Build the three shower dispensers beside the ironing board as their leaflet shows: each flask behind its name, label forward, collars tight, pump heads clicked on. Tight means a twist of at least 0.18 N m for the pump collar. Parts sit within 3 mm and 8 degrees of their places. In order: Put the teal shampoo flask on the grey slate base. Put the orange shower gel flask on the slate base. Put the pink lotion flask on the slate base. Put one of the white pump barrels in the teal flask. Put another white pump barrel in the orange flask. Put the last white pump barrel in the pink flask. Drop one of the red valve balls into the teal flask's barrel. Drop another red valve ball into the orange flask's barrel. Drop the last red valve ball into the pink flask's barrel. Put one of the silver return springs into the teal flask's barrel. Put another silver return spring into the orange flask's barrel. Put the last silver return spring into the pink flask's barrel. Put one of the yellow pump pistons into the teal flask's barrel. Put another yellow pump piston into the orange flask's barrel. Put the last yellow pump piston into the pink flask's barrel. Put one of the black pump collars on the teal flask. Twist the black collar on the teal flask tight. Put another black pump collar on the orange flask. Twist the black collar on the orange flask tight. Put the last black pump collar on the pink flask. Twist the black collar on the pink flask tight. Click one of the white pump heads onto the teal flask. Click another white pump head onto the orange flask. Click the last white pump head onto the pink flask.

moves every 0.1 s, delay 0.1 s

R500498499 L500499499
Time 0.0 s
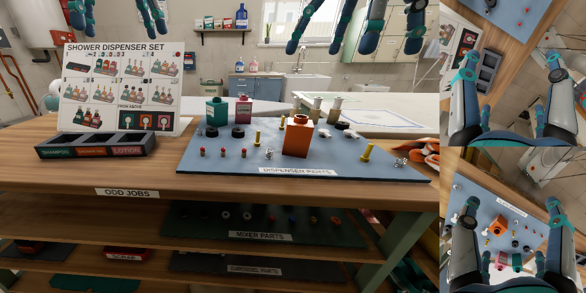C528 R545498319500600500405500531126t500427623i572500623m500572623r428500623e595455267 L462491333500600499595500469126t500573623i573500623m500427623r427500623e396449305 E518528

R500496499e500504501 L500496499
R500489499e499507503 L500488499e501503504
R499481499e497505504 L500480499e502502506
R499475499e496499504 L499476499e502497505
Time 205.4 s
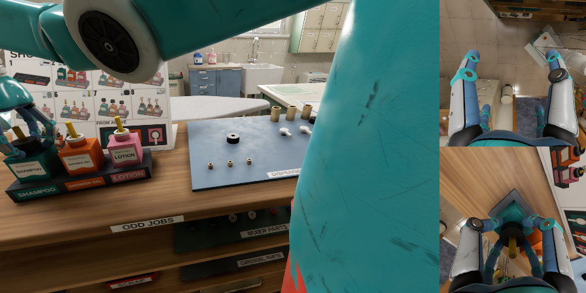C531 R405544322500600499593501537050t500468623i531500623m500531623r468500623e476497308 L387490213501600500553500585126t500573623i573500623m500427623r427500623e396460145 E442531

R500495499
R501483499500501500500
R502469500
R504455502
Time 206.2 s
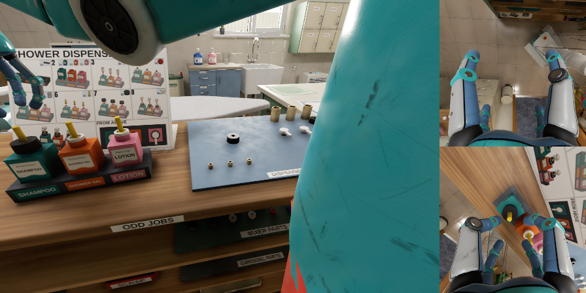C531 R411523325499600499589501546051t500467623i532500623m500532623r468500623e481494319 L387491213501600500553500585126t500573623i573500623m500427623r427500623e396460146 E442531

R545500520500469499500e542506552
R554506522500461499500e552506553
R558508524500456500500e560495554
R558507525500453500500e563480550
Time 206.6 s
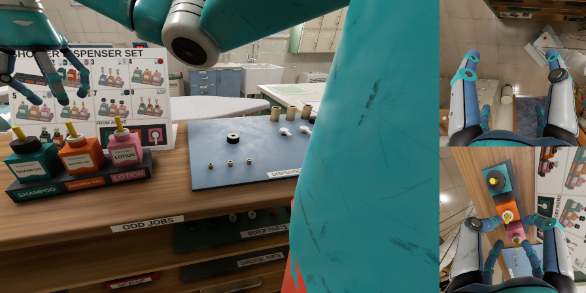C531 R434524335499600501549500587051t500467623i532500623m500532623r468500623e502494342 L387490213501600500553500585126t500573623i573500623m500427623r427500623e396459145 E442531

R556507524499452499500e563469542
R554506522499452499500e558475530
R552508522499453499500e556487520
R550511522499453499500
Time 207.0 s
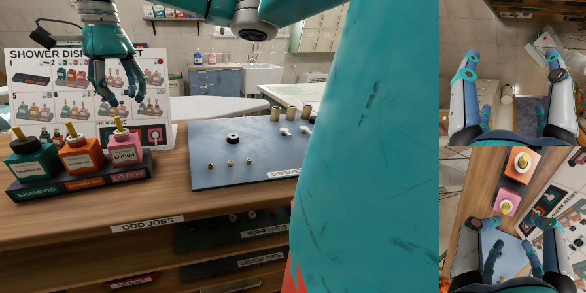C531 R457528345500600500480500598051t500467623i532500623m500532623r468500623e528485356 L387490213501600500553500585126t500573623i573500623m500427623r427500623e396460145 E442531

R550513522500453500500
R550514522500453500500
R551516522500453500500
R552519522500453500500
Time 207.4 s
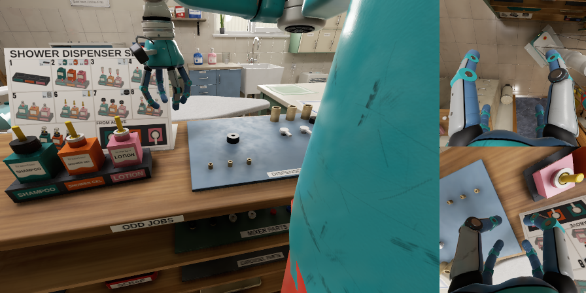C531 R479534355500600500422500562051t500467623i532500623m500532623r468500623e552482358 L387490213501600500553500585126t500573623i573500623m500427623r427500623e396459145 E442531

R553523523500453499500
R553525523500455499500
R550527522500461500500
R545527520500467500500
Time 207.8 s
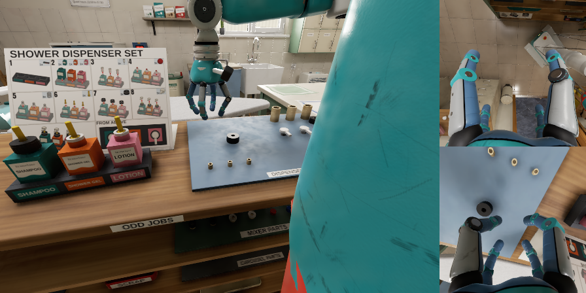C531 R499544364500600500400500508051t500467623i532500623m500532623r468500623e571474355 L387490213501600500553500585126t500573623i573500623m500427623r427500623e396459145 E442531

R533525514500478499500
R521522509500489500500
R510513504500495500500
R504504501
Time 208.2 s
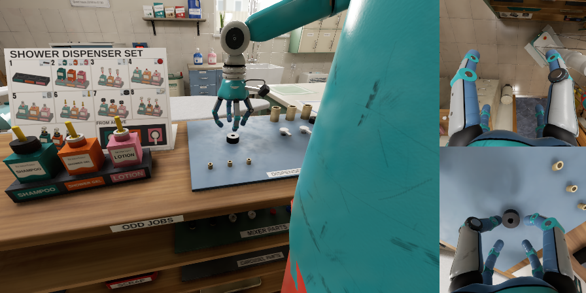C531 R511555370500600500402499481051t500467623i532500623m500532623r468500623e577473353 L387490213501600500553500585126t500573623i573500623m500427623r427500623e396459145 E442531

hold
hold
R499509499
R498519499
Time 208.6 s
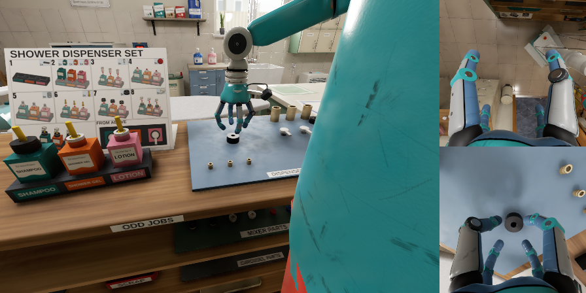C531 R512557370500600500402500480051t500467623i532500623m500532623r468500623e576474353 L387490213501600500553500585126t500573623i573500623m500427623r427500623e396459145 E442531

R498522499
R499518500
R501510499
R501502499
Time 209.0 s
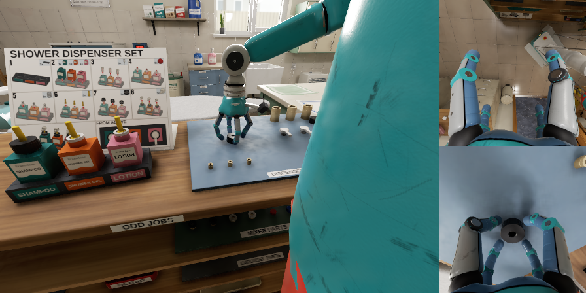C531 R511565369500600500402500480051t500467623i532500623m500532623r468500623e575480354 L387490213501600500553500585126t500573623i573500623m500427623r427500623e396459145 E442531

hold
hold
Rt500505500i496500500m500495500r505500500
hold
Rt500505500i496500500m500495500r505500500
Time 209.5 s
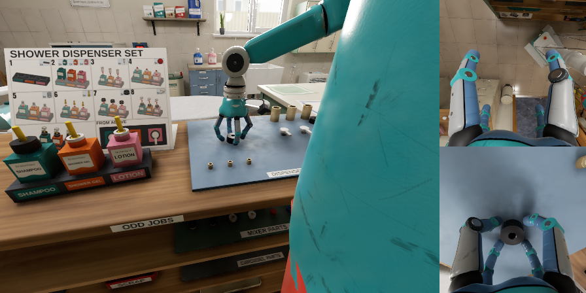C531 R511565369500600500402500480045t500471623i530500623m500529623r471500623e575480354 L387490213501600500553500585126t500573623i573500623m500427623r427500623e396459145 E442531

R501499500t500505500i496500500m500495500r505500500
Rt500505500i496500500m500495500r505500500
Rt500505500i496500500m500495500r505500500
Rt500499500i496500500m500499500r505500500
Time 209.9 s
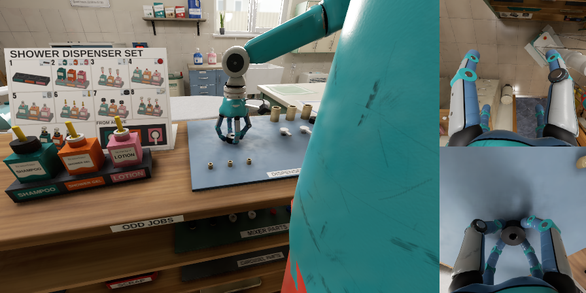C531 R511565370500600500402500480037t500475623i526500623m500526624r476500624e575480354 L387490213501600500553500585126t500573623i573500623m500427623r427500623e396459145 E442531

Rt500502499i498500499m500497499r503500499
Rt500507497i492500497m500491496r508500496
Rt500511496i487500495m500485494r513500494
R499492498t500511496i485500494m500484494r514500494
R495480496500498500500
R486470490500490500500
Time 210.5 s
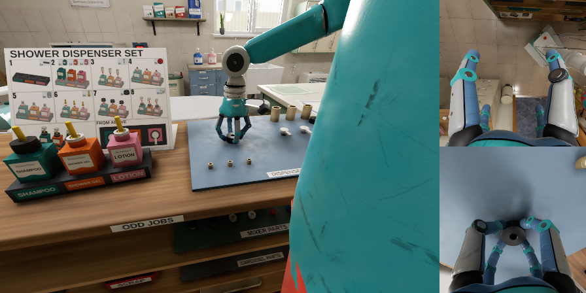C531 R510563369500600500402500479034t500477623i525500623m500524623r477500622e575478354 L387490213501600500553500585126t500573623i573500623m500427623r427500623e396459145 E442531

R473467481500478500500m500485494
R463468474500467500500
R457471471500460500500
R456473471500456500500
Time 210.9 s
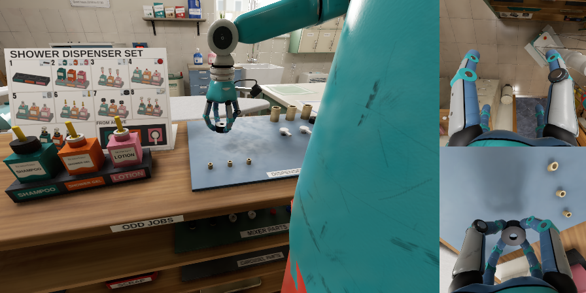C531 R498550360500600500417500445034t500477623i525500623m500524623r477500622e566480356 L387490213501600500553500585126t500573623i573500623m500427623r427500623e396459145 E442531

R458474473500455500500
R459474475500455500500
R460475477500455500500
R460477478500454500500
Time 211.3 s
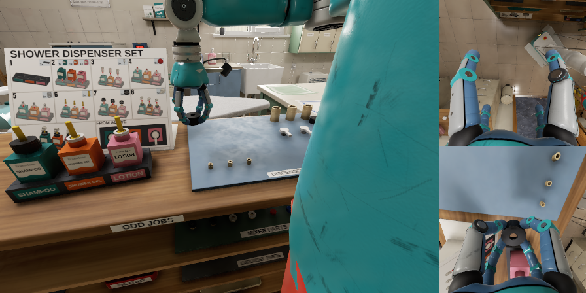C531 R479539349500600500470500405034t500477623i525500623m500524623r477500622e549483358 L387490213501600500553500585126t500573623i573500623m500427623r427500623e396459145 E442531

R459477478500454500500
R457479479500455500500
R455481480500455500500
R452484480500454500500
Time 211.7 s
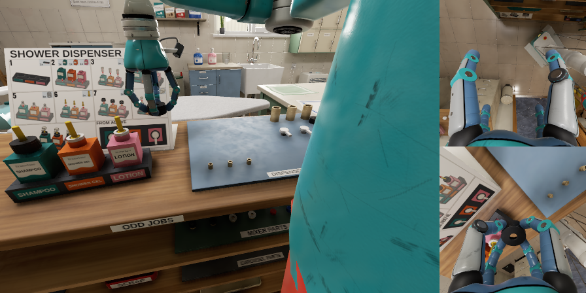C531 R461530340500600500537500407034t500477623i525500623m500524623r477500622e528484356 L387490213501600500553500585126t500573623i573500623m500427623r427500623e396459145 E442531

R448488480500455500500
R446492481500458500500
R447495482500463501500
R456500485500472501500
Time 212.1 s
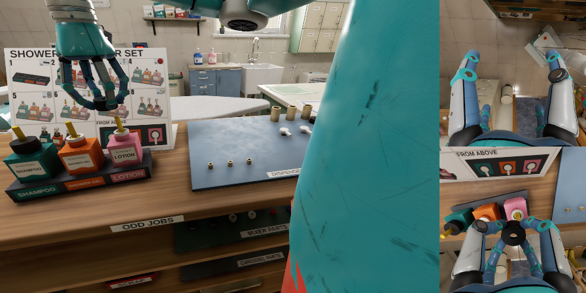C531 R438526332501600499585499448034t500477623i525500623m500524623r477500622e505482347 L387490213501600500553500585126t500573623i573500623m500427623r427500623e396459145 E442531

R470506489501483501500
R484507494501492501500
R494503498
hold
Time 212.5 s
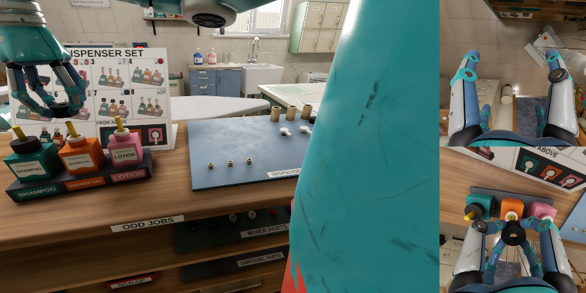C531 R426528328500600500595500469034t500477623i525500623m500524623r477500622e497482341 L387490213501600500553500585126t500573623i573500623m500427623r427500623e396459145 E442531

hold
hold
R501500499
R501502499
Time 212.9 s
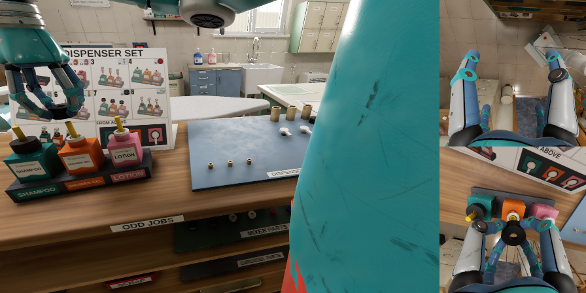C531 R426528328500600500595500468034t500477623i525500623m500524623r477500622e497482341 L387490213501600500553500585126t500573623i573500623m500427623r427500623e396459145 E442531

R501504499
R501504499
R502503499
R502503499
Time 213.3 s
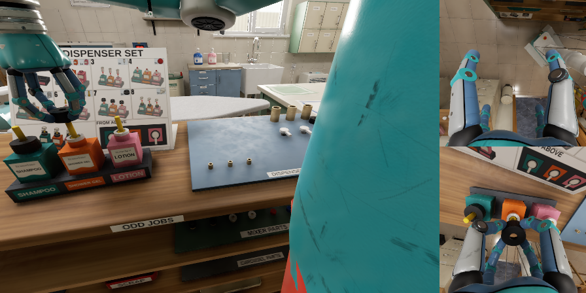C531 R426531328500600500595500468034t500477623i525500623m500524623r477500622e497483341 L387490213501600500553500585126t500573623i573500623m500427623r427500623e396459145 E442531

R501504500
R501504500
R501504500
R501504499m501485494
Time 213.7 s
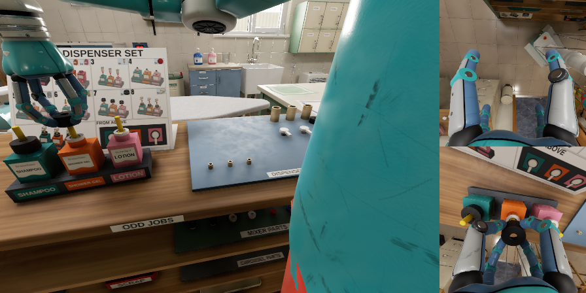C531 R426533328500600500595500468034t500477623i525500623m500524623r477500622e497484341 L387490213501600500553500585126t500573623i573500623m500427623r427500623e396459145 E442531

R501504499m501485494
R501503499m501485494
R501503500m501485494
R500504500m501485494
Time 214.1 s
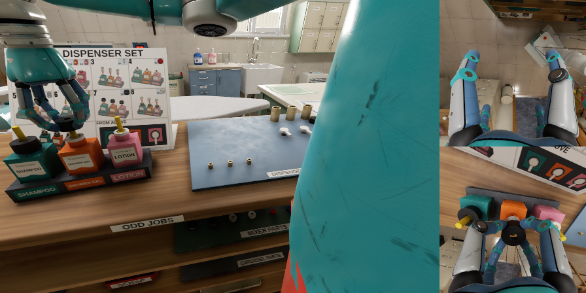C531 R426535328500600500595500468034t500477623i525500623m500524623r477500622e497485341 L387490213501600500553500585126t500573623i573500623m500427623r427500623e396459145 E442531

R500504500m501485494
R501503499m501485494
R501503499m501485494
R501504500m502485494
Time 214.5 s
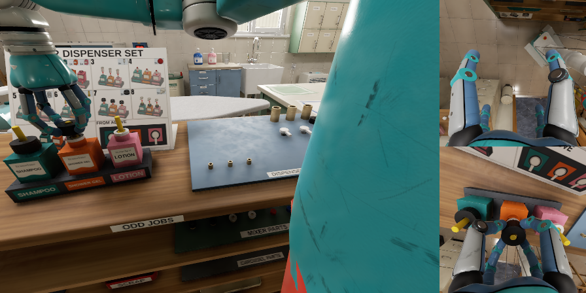C531 R426537328500600500595500468034t500477623i525500623m500524623r477500622e497487341 L387490213501600500553500585126t500573623i573500623m500427623r427500623e396459145 E442531

R501504500m502485494
R500504499m502485494
R500504499i485501494m502485494
R501504499i485501494m502485494r512501495
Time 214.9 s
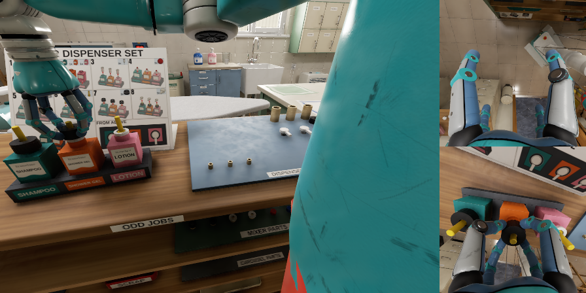C531 R426540328500600500595500468034t500477623i525500623m500524623r477500622e497488340 L387490213501600500553500585126t500573623i573500623m500427623r427500623e396459145 E442531

R501503500i485501494m502485494r512501495
R501503500i486501494m502485494r513501495
R501504499i486501494m502485494r513501495
R501504499i486501494m502485494r512501495
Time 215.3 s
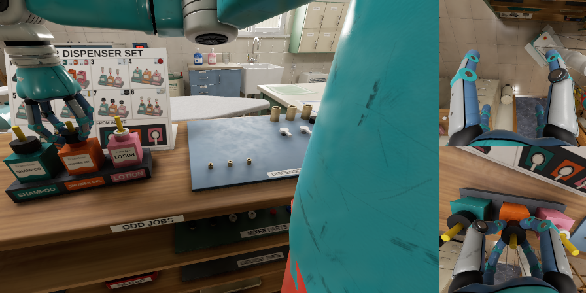C531 R426542328500600500595500468034t500477623i525500622m500524623r477500622e497489340 L387490213501600500553500585126t500573623i573500623m500427623r427500623e396459145 E442531

R501503499i486501494m502485494r512501495
R501498499i486501494m502485494r512501495
Ri486501494m502485494r512501495
Ri486501494m502485494r512501495
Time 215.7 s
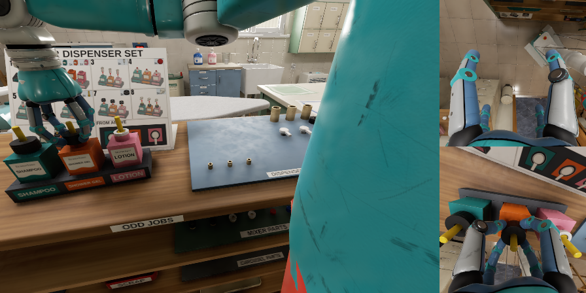C531 R426542328500600500595500468034t500477623i525500622m500524623r477500622e497489340 L387490213501600500553500585126t500573623i573500623m500427623r427500623e396459145 E442531

Ri486501494m502485494r512501495
Ri486501494m502485494r512501495
Ri486501495m502485494r512501496
R501499499500511500500i486501495m502485494r512501496
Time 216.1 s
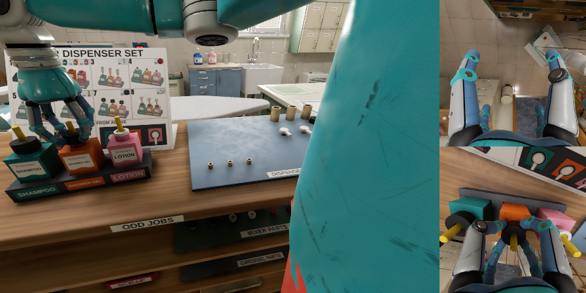C531 R426542328500600500595500468034t500477623i525500622m500524623r477500622e497489340 L387490213501600500553500585126t500573623i573500623m500427623r427500623e396459145 E442531

R501500499500529500500i486501494m502485494r512501495
R501500499500542500500i485501494m502485494r512501495
R501500500500546500500i485501494m502485494r512501495
R501501500500547500500i485501494m502485494r512501495
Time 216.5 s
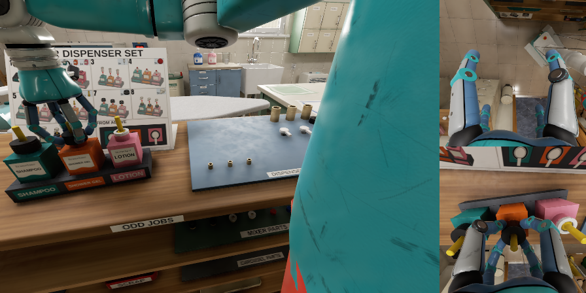C531 R426542328500600500571500430034t500477623i525500622m500524623r477500623e497491340 L387490213501600500553500585126t500573623i573500623m500427623r427500623e396459145 E442531

R501500500500547500500i486501494m502485494r512501495
R501500499500547500500i485501494m502485494r512501495
R501500500499547500500i485501494m502485494r512501495
R501500500499547500500i485501494m502485494r512501495
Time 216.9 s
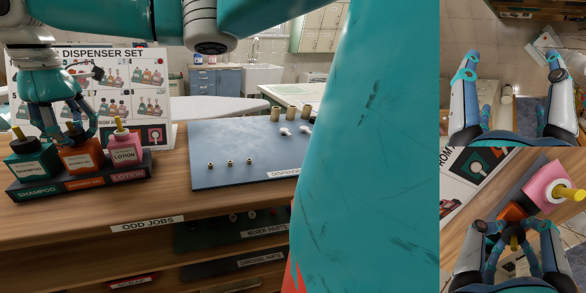C531 R426542328500600500509500400034t500477623i525500622m500524623r477500623e497493339 L387490213501600500553500585126t500573623i573500623m500427623r427500623e396459145 E442531

R501500499500547500500i486501494m502485494r512501495
R501500499500547500500i486501494m502485494r512501495
R501500500500547500500i485501494m502485494r512501495
R501500500500547500500i486501494m502485494r512501495
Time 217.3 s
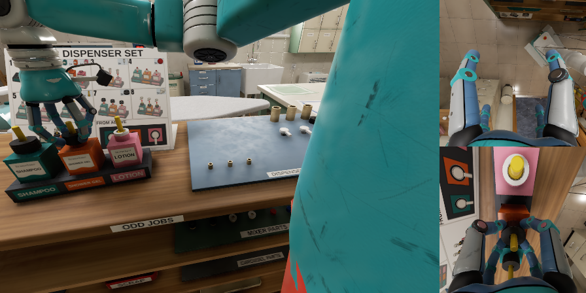C531 R426542328500600500443500418034t500477623i525500622m500524623r477500623e497496338 L387490213501600500553500585126t500573623i573500623m500427623r427500623e396459145 E442531

R501500499500546500500i486501494m502485494r512501495
R501500500500546500500i486501494m502485494r512501495
R501500500500547500500i486501494m502485494r512501495
R501500499500547500500i486501494m502485494r512501495
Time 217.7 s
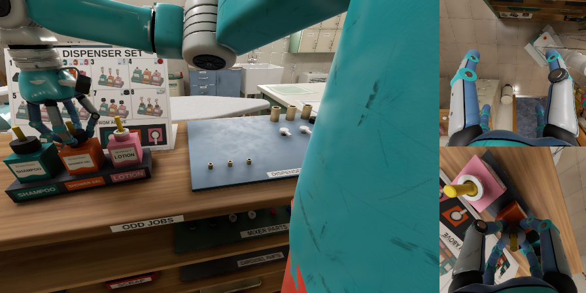C531 R426542329500600500404500474034t500477623i525500622m500524623r477500623e497499336 L387490213501600500553500585126t500573623i573500623m500427623r427500623e396459145 E442531

R501500499500547500500i486501495m502485494r512501496
R501500500500547500500i486501494m502485494r512501495
R501500500500547500500i486501494m502485494r512501495
R501500499500547500500i486501494m502485494r512501495
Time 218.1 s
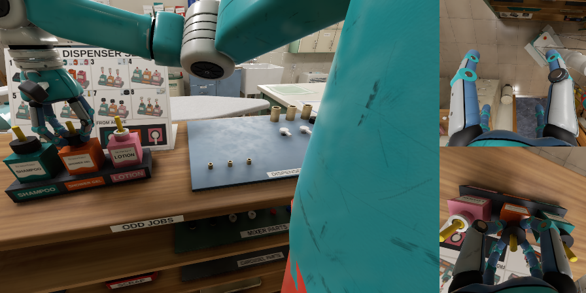C531 R426542329500600500409500542034t500477623i525500622m500524623r477500623e497503334 L387490213501600500553500585126t500573623i573500623m500427623r427500623e396459145 E442531

R501500499500547500500i486501494m502485494r512501495
R501500499500547500500i486501494m502485494r512501495
R501500500500547500500i486501495m502485494r512501496
R502500499500547500500i486501495m502485494r512501496
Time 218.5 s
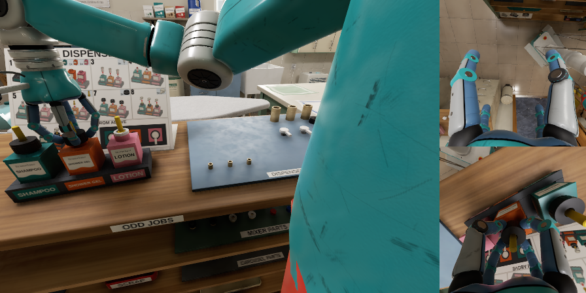C531 R426542328500600500458500591034t500477623i525500622m500524623r477500623e496506331 L387490213501600500553500585126t500573623i573500623m500427623r427500623e396459145 E442531

R502500499500547500500i486501495m502485494r512501496
R501500499500547499500i485501494m503485494r512501495
R501500499500547499500i485501494m503485494r512501495
R501500499500547500500i485501494m503485494r512501495
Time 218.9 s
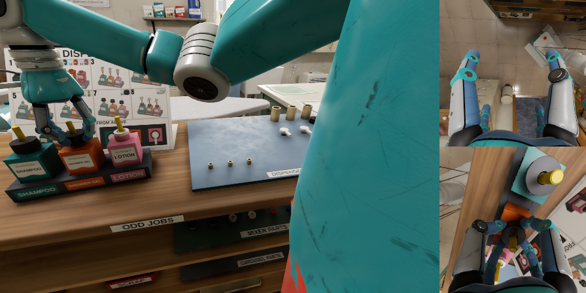C531 R426542328500600499527501596034t500477623i525500622m500524623r477500623e495510327 L387490213501600500553500585126t500573623i573500623m500427623r427500623e396459145 E442531

R501500500500547500500i485501494m503485494r512501495
R501500500500546499500i485501494m503485494r512501495
R501500499501533499500i485501494m503485494r512501495
R501500500501514500500i485501494m503485494r512501495
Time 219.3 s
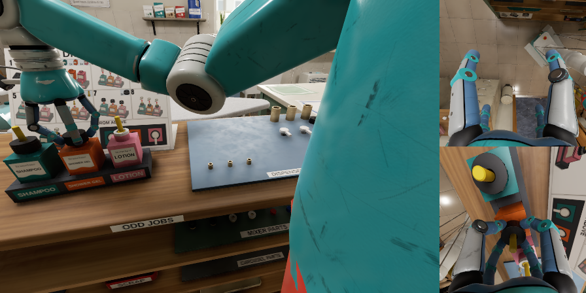C531 R426542328500600499583500556034t500477623i525500622m500524623r478500623e493513323 L387490213501600500553500585126t500573623i573500623m500427623r427500623e396459145 E442531

R501500500500503500500i485501494m503485494r512501495
Ri485501494m503485494r512501495
Rt500509497i487501495m502486495r511501496
R502500500500498500500t500504498i494500498m501494498r505500498
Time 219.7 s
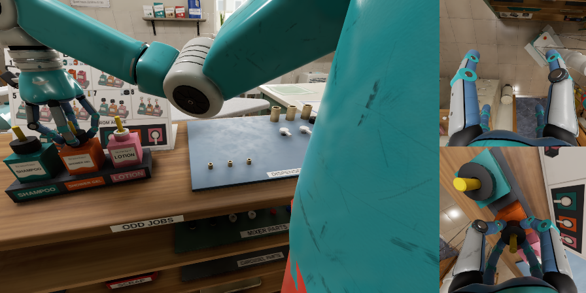C531 R426542328500600499585500553034t500477623i525500622m500524623r477500623e493513322 L387490213501600500553500585126t500573623i573500623m500427623r427500623e396459145 E442531

R502500500500495500500t500499500i501500500m500501500r499500500
R501500500500480500500t500498500i502500500m500502500r498500500e503495508
R500499500500461500500t500497500i503500500m500503500r497500500e506484521
R500499500500449500500t500496500i503500500m500503500r496500500e508473530
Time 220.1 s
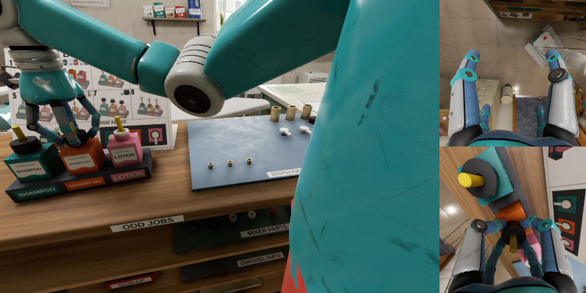C531 R426543328500600499572500570038t500475623i527500623m500526623r476500623e495510327 L387490213501600500553500585126t500573623i573500623m500427623r427500623e396460145 E442531

R501498500500447500500t500497500r497500500e507471527
R501498500499447500500t500498500i501500500m500502500r497500500
R501498500499447500500t500499500
R501498500499447500500t500499500m500501500r498500500
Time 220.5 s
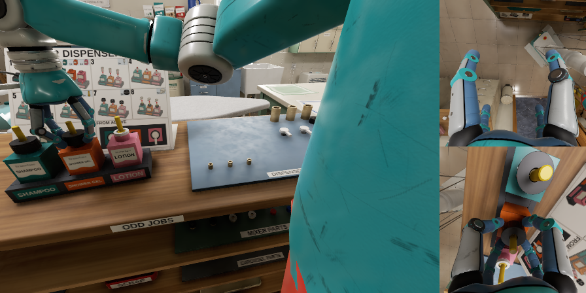C531 R426543328501600500501500600044t500472623i529500623m500529623r472500623e496502334 L387490213501600500553500585126t500573623i573500623m500427623r427500623e396459145 E442531

R500497500500446501500
R500498499500446501500t500499500
R501499499500447500500e501490506
R501498500500447500500
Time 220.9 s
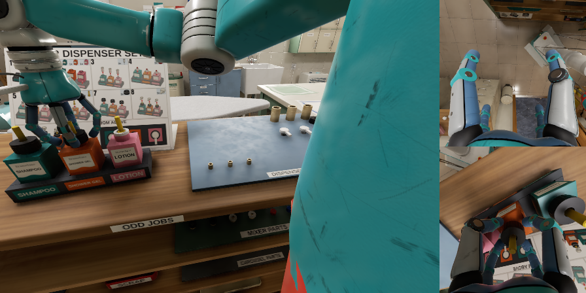C531 R426543328501600500429500570045t500470623i529500623m500529623r471500623e497498337 L387490213501600500553500585126t500573623i573500623m500427623r427500623e396460145 E442531

R500498500500447500500
R500498500500447500500
R501498499500446500500
R501498499500446500500
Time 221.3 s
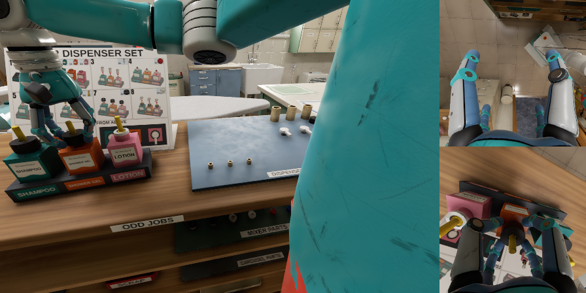C531 R426543328500600501400500499046t500470623i529500623m500529623r471500623e497495338 L387490213501600500553500585126t500573623i573500623m500427623r427500623e396459145 E442531

R501499500500447500500
R501499500500447499500
R500498500500447500500
R500498499500447500500
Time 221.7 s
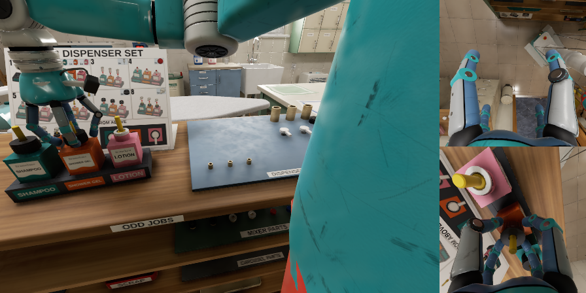C531 R426543328500600501439500421046t500470623i529500623m500529623r471500623e497492339 L387490213501600500553500585126t500573623i573500623m500427623r427500623e396459145 E442531

R501499499500446500500
R501498500500446500500
R501498500500447500500e501492503
R501498500500447500500
